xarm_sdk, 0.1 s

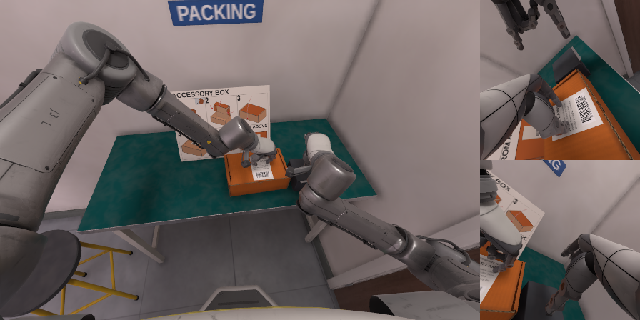R 551 -249 196, 45 -11 -89, 86 -20 46, 72, tips 9 -10 133, 17 110 135, 6 47 80, -11 43 71. L 594 -115 98, 18 5 -98, -25 97 0, 20, tips 14 -25 134, 16 -77 135, 6 -46 80, -11 -44 71. Base. Head -3 50. Camera 132 -5 674, 64 -3 -77, -5 -100 0
right.set_servo_cartesian([551.4, -249.2, 196.3, 152.3, 0.2, 76.8])
right.set_gripper_position(590)
right.move_thumb(8.8, -9.7, 133.1)
right.move_index(16.7, 109.9, 135.1)
right.move_middle(6.5, 47.0, 80.2)
right.move_ring(-10.8, 43.3, 71.3)
left.set_servo_cartesian([594.3, -114.8, 98.3, 179.7, 10.8, -165.6])
left.set_gripper_position(165)
left.move_thumb(14.4, -25.2, 134.1)
left.move_index(15.6, -76.6, 135.4)
left.move_middle(6.3, -46.5, 80.1)
left.move_ring(-10.7, -43.6, 71.0)
base.move(0.0, 0.0, 0.0)
head.move(-2.9, 50.0)

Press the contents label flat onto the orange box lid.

right.set_servo_cartesian([551.3, -249.3, 195.6, 152.4, 0.3, 76.8])
right.set_gripper_position(591)
right.move_thumb(8.9, -10.0, 133.5)
right.move_index(16.8, 112.1, 134.3)
right.move_middle(6.5, 47.1, 79.5)
right.move_ring(-10.8, 43.4, 71.0)
left.set_servo_cartesian([574.2, -115.6, 93.3, 179.0, 10.4, -168.3])
left.set_gripper_position(164)
left.move_thumb(14.6, -25.5, 134.1)
left.move_index(16.1, -75.7, 135.6)
left.move_middle(6.2, -46.6, 80.4)
left.move_ring(-10.7, -43.6, 71.1)
base.move(-0.1, 0.0, 0.0)
head.move(-3.1, 50.0)
